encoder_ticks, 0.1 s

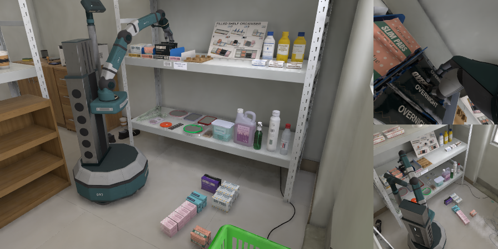R joints -48 25 48 78 -20, 451 439 1040, 9 -22 -97, 42 89 -16, 20, tips 15 30 123, 20 64 124, 4 65 125. Torso joints 348. Base. Camera 683 -1653 1253, -4 92 -40, 100 4 -1
1501,2334,2590,2935,1815,20,15,30,123,20,64,124,4,65,125,348,0,0,2048

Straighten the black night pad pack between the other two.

1502,2334,2592,2936,1813,4,16,34,122,20,60,124,4,63,125,348,0,0,2048
